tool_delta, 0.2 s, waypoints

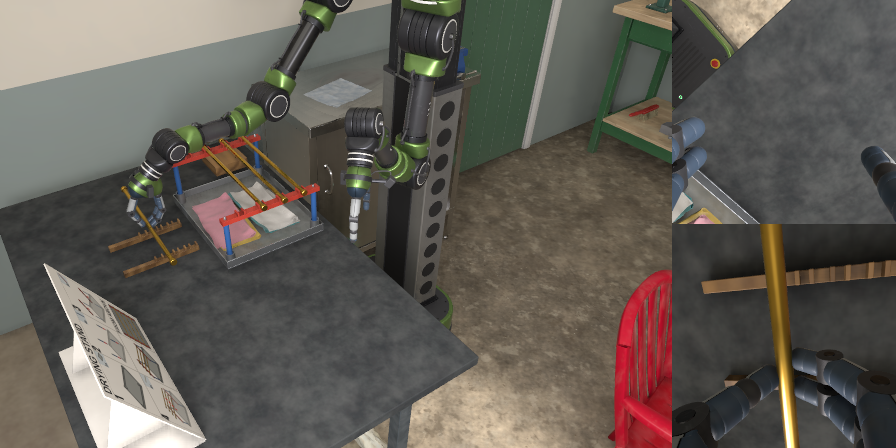R -535 1012 1343, -14 99 -10, 82 17 55, 6, tips 0 -11 145, 12 12 146, -12 12 147. L 51 870 1162, 0 100 0, -18 0 -98, 113, tips 0 66 146, 12 -64 146, -12 -64 147. Base. Camera 1918, 0 61 80, 100 0 0

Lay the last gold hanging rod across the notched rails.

R499508463500500500494t500514493i500487495m500486494 L500500500500500500500t500499500i500500500m500500500 B500500500
